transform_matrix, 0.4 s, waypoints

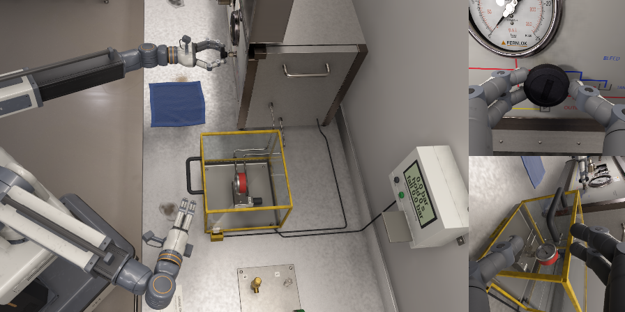R 350 -501 1050, 83 45 -33, 37 0 93, 50, tips 0 -34 146, 12 33 147, -12 33 147. L 847 -208 1057, 71 -71 0, -71 -71 -2, 39, tips 0 30 145, 12 -26 146, -12 -27 146. Camera 76 -786 2111, 41 24 -88, 63 -77 8
right matrix: -0.420 0.370 0.828 0.350 0.891 -0.003 0.454 -0.501 0.171 0.929 -0.329 1.050; gripper: 0.050; thumb: 0.000 -0.034 0.146; index: 0.012 0.033 0.147; middle: -0.012 0.033 0.147
left matrix: -0.014 -0.708 0.706 0.847 -0.011 -0.706 -0.708 -0.208 1.000 -0.017 0.002 1.057; gripper: 0.039; thumb: 0.000 0.030 0.145; index: 0.012 -0.026 0.146; middle: -0.012 -0.027 0.146

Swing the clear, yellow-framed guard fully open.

left matrix: 0.517 -0.485 0.705 0.847 0.514 -0.482 -0.709 -0.208 0.684 0.729 0.000 1.057; gripper: 0.024; thumb: 0.000 -0.011 0.123; index: 0.012 0.010 0.130; middle: -0.012 0.010 0.130
